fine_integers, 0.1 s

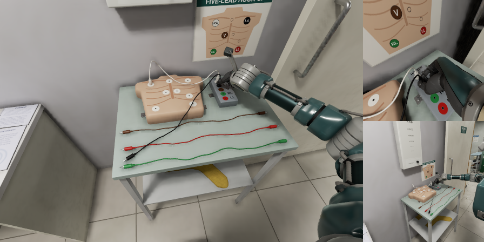R 711 -296 60, 53 41 -75, 58 -82 -4, 1, tips 17 35 124, 16 56 125, 7 45 63, -10 42 56, -22 42 51. Base. Head -10 50. Camera 127 -17 530, 63 -11 -77, -17 -99 0
71133,-29638,6045,-26009,-8005,-9690,71,1651,3474,12369,1620,5584,12489,680,4506,6270,-994,4202,5602,-2182,4194,5050,0,0,0,-1731,8722

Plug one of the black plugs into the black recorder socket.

70998,-29610,4677,-25197,-9590,-9097,20,1999,6717,10793,2285,2522,10759,678,4503,6253,-1047,4154,5668,-2106,4113,5103,-1,0,2,-1727,8720
